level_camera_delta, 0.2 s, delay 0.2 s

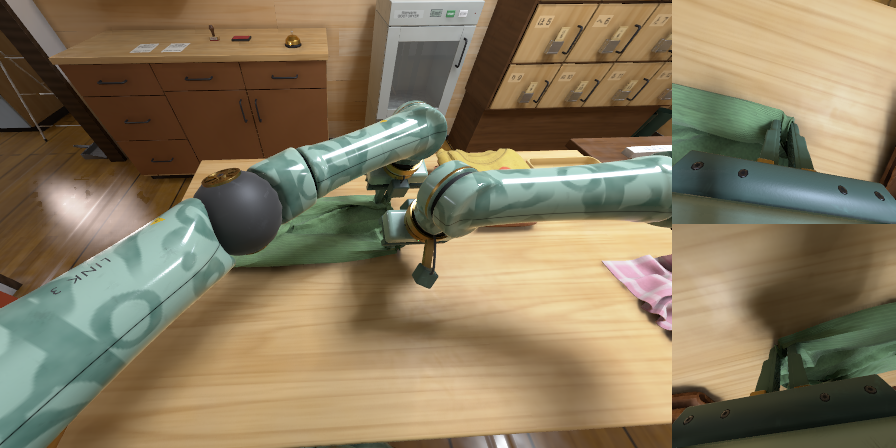R 120 400 288, -13 92 36, -99 -9 -11, 11. L 109 400 414, -8 96 27, 99 5 11, 12. Base. Head 0 50. Camera 417, 0 77 64, 100 0 0

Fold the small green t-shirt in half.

R497502500500500500495 L495504500499500500494 B500500500
